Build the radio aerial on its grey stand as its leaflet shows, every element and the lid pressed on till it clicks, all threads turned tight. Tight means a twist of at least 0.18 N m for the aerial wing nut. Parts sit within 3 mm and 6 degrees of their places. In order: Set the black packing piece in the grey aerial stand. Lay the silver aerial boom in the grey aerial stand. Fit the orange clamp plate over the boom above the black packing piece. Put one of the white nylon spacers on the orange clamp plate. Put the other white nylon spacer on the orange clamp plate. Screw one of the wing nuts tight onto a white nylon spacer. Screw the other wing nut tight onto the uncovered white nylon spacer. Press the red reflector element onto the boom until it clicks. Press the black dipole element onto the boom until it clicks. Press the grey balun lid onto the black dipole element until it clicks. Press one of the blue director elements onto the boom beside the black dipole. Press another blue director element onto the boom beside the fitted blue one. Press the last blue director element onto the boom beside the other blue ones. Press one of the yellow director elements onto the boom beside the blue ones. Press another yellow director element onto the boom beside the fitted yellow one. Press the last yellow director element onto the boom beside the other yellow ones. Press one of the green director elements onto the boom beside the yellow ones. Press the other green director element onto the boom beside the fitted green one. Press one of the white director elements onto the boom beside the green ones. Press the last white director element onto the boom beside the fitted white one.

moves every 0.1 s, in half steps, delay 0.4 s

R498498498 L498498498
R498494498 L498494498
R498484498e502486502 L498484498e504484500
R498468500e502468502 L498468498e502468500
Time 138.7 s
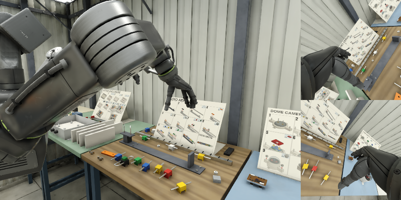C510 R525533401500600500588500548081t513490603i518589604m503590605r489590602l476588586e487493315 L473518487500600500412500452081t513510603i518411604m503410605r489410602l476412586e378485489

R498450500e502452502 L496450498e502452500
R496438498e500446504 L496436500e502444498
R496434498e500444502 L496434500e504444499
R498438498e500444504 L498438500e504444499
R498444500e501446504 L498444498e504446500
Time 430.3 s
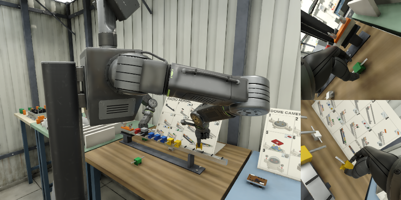C510 R560588454501600500529500596009t513525604i513556605m505538553r492535547l482535543e566514363 L491603521515598486566500575026t512488605i512434605m505464562r492466555l482467550e448510536

R464484479500432500500
R462494479500432500500
R462498479500430502500
R462498479502432502500
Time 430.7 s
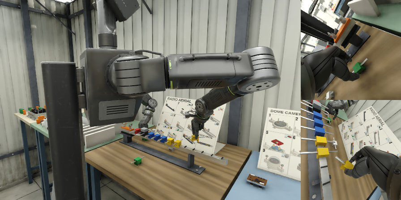C510 R553579450501600500488500599009t513525604i513556605m505538553r492535547l482535543e566498363 L491603521516598486566500575026t512488605i512434605m505464562r492466555l482467550e447510536

R464500479502434502500
R468502482502444500500e499536506
R473506487500454500500e500526512 Le506502499
R483514490500468500500e500516518
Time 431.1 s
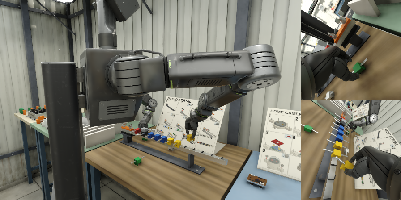C510 R547578447501600500450500586009t513525604i513556605m505538553r492535547l482535543e566503361 L491603521515598487566500575026t512488605i512434605m505464562r492466555l482467550e447510536

R489522493500482500500e499522512
R495518495500492500500e499514506
hold
hold
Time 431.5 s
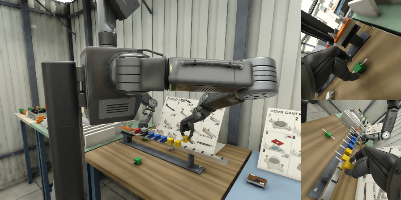C510 R542579445500600501427500568009t513525604i513556605m505538553r492535547l482535543e566508362 L491603521515598486566500575026t512488605i512434605m505464562r492466555l482467550e448510536

hold
hold
hold
hold
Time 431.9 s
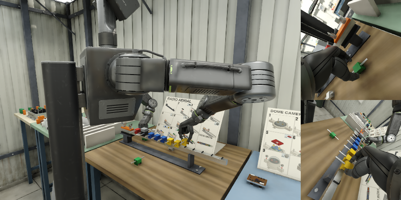C510 R542582445500600501424500565009t513525604i513556605m505538553r492535547l482535543e566510363 L491603521516598487566500575026t512488605i512434605m505464562r492466555l482467550e447510536

R500506496502500502500t503517494r500501500
R501514494501500504500
R501520494501500504500
R501518494
R500516496
R498514498
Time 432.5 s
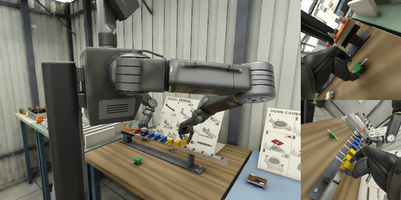C510 R542583445499600501424499565009t514525604i513556605m505538553r492536547l482535542e566511363 L491603521516598487566500575026t512488605i512434605m505464562r492466555l482467550e447510536

hold
hold
hold
R500502496t502521492i503479492l500500501
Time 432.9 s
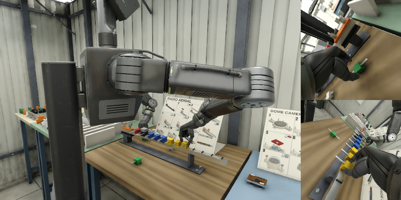C510 R542586444498600501424498565009t514525604i513556605m505538553r492536547l482535542e566514363 L491603521516598487566500575026t512488605i512434605m505464562r492466555l482467550e447510536

R503504494t504534483i506466483m500500501
R503508494t506542474i508459474
R501514494i508459473
R500520496t506541474
R500524496m500500499
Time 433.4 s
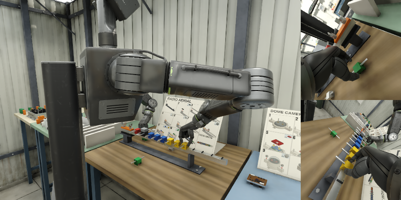C510 R542587444498600501424498565009t514526604i514556605m505538553r492536547l482535543e566514363 L491603521516598487566500575026t512488605i512434605m505464562r492466555l482467550e447510536

R498528498t506538476i510457473l500500499
R498530498t505539474i509457474
hold
R498526500
